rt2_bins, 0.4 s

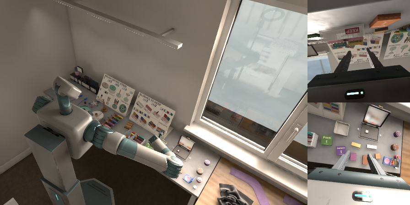R 468 -498 154, 44 -17 -88, -10 -98 14, 70. L 550 -157 94, 98 -10 -19, 10 100 -1, 60. Base. Camera -531 -797 1560, 69 30 -65, 47 -88 9

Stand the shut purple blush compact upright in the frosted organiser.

0 152 161 96 139 212 145 115 125 191 152 127 154 113 135 128 128 128
